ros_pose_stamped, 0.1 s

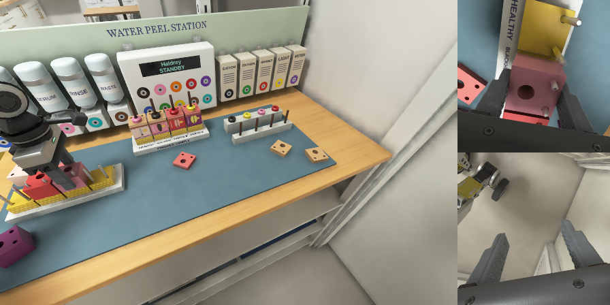R 240 -331 254, 0 0 -100, 76 -65 0, 64. L 432 364 80, 0 0 -100, -94 -33 0, 52. Base. Head -3 45. Camera 121 -5 446, 71 -4 -71, -6 -100 0
right_pose: {position: {x: 0.2401, y: -0.3305, z: 0.2539}, orientation: {x: 0.908, y: 0.420, z: 0.001, w: 0.001}}
right_gripper: {position: 0.0639}
left_pose: {position: {x: 0.4317, y: 0.3642, z: 0.0800}, orientation: {x: 0.816, y: -0.578, z: 0.001, w: 0.002}}
left_gripper: {position: 0.0518}
base: {forward: 0.0000, left: 0.0000, turn_left: 0.000}
head: {pan: -0.058, tilt: 0.784}

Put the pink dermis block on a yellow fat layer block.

left_pose: {position: {x: 0.4318, y: 0.3642, z: 0.0800}, orientation: {x: 0.816, y: -0.578, z: 0.001, w: 0.002}}
left_gripper: {position: 0.0637}
